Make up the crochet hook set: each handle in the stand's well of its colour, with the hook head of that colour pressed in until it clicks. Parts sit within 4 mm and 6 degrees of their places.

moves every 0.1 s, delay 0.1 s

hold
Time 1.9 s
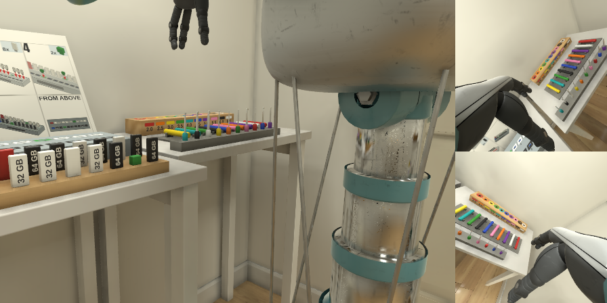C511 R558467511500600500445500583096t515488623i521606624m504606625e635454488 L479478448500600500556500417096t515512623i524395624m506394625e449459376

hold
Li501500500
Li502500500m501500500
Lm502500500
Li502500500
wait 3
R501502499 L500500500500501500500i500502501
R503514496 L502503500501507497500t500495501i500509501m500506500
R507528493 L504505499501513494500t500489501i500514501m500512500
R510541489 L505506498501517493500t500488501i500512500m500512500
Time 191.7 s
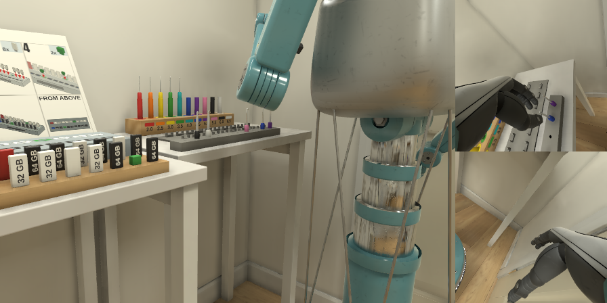C511 R633596529500600501440499580096t515488623i521606624m504606625e674489479 L527511522500600500508500400022t515472625i524435626m507435626e517499437

hold
L500516499500501500500
L501532499
L501538499
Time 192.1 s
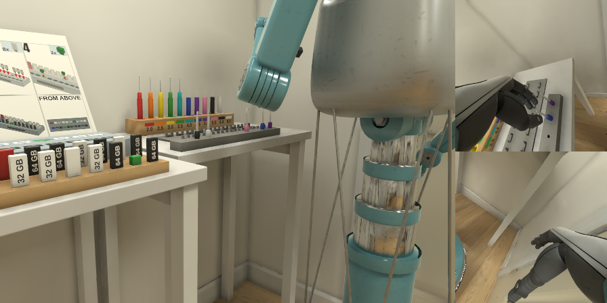C511 R633596529500600501440499580096t515488623i521606624m504606625e674489479 L527516522500600500507500400022t515472625i524435626m507435626e517499435

L500533500
L500524500
L500515499
hold
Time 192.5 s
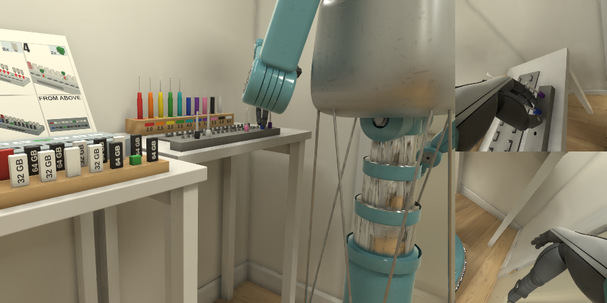C511 R633596529500600501440499580096t515488623i521606624m504606625e674489479 L527528522500600500507500400022t515472625i524435626m507435626e519500429

L500502500
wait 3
Lt500494500i500506500m500506500
hold
Lt500494500i500506500m500506500
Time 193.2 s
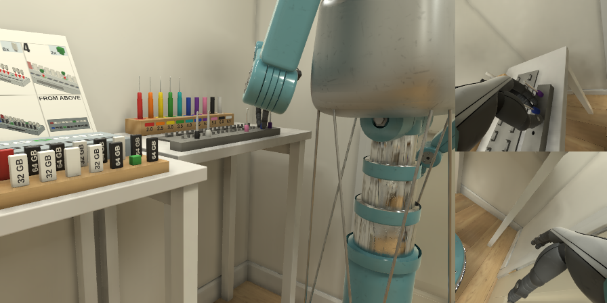C511 R633596529500600501440499580096t515488623i521606624m504606625e674489479 L527529522500600500507500400020t515471625i524436626m507436626e519500429

Lt500494500i500506500m500505500
Lt500496499i500503499m500502499
Lt501492497i499505498m500505498
Lt501488496i499505498m499506497
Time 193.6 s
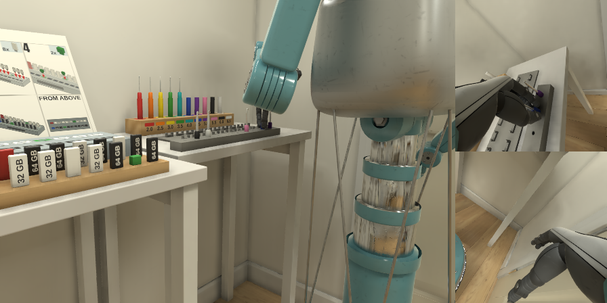C511 R633596529500600501440499580096t515488623i521606624m504606625e674489479 L527529522500600500507500400007t515465625i524443626m507442626e519500429

Li499505498
L500496500t501489496i499505498m499506497
L500488500t501489496i499506498m500507497
L500477504500499500500
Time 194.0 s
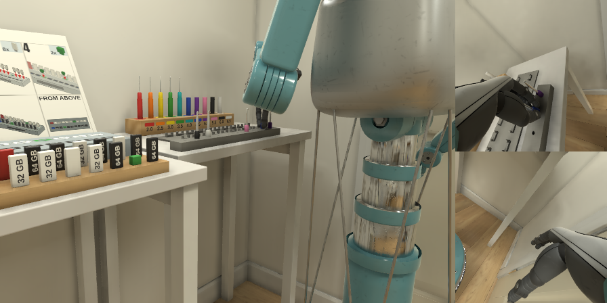C511 R633596529500600501440499580096t515488623i521606624m504606625e674489479 L527528522500600500507500400004t515462624i524444625m506443625e519500429

L499466511500497500500
L496462521500495500500t500488496i498506498
L491465532501495500500e484489544
L480473536500495500500e473483542
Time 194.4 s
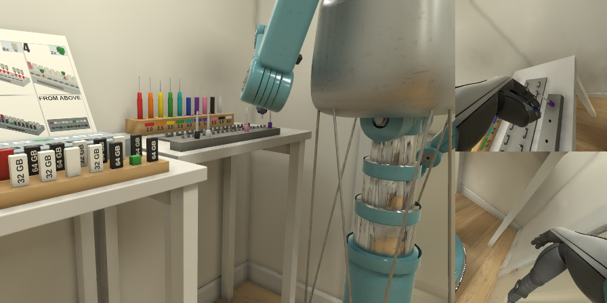C511 R633596529500600501440499580096t515488623i521606624m504606625e674489479 L526516526500600500511500401004t516462624i524444625m506443625e519500438

L466479533500495500500e474482533
L457484526501495500500
L452487521501495500500
L450489519501495500500
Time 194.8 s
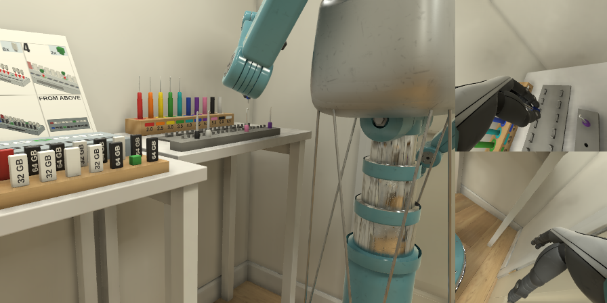C511 R633596529500600501440499580096t515488623i521606624m504606625e674489479 L514506540500600501518501402004t515463624i524444625m506443625e509493453

L449489519501495501500
L450489518501495501500
L450489518501494500500
L449490518501494500500
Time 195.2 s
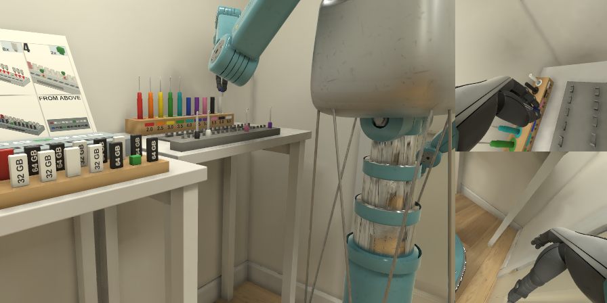C511 R633596529500600501440499580096t515488623i521606624m504606625e674489479 L493502548500600501525501403004t515463624i524444625m506443625e501486459

L449490518501495501500
L455493516501495501500
L465497512501495501500
L477503508501496501500
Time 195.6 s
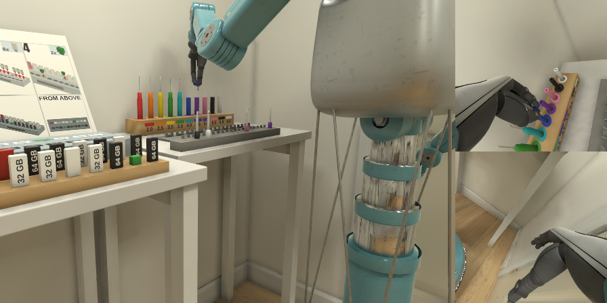C511 R633596529500600501440499580096t515488623i521606624m504606625e674489479 L473498555500600502532502405004t515463624i524444625m506443625e495477466

L490509504
L498511501
L501509500
L500506500
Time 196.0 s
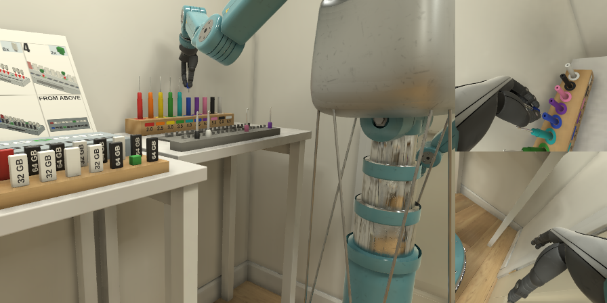C511 R633596529500600501440499580096t515488623i521606624m504606625e674489479 L467501557499600503536503407004t515463624i524444625m506443625e495475468

hold
hold
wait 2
L500501500
hold
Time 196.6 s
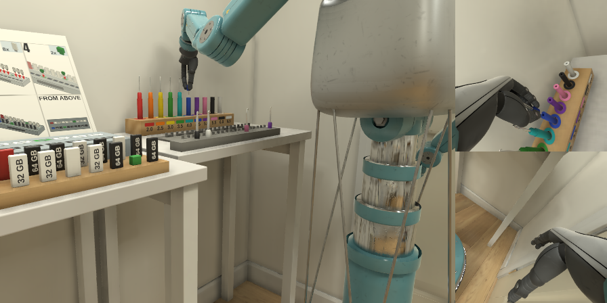C511 R633596529500600501440499580096t515488623i521606624m504606625e674489479 L467502557499600503536503407004t515463624i524444625m506443625e495475467

hold
Lt499488496
hold
L500501499
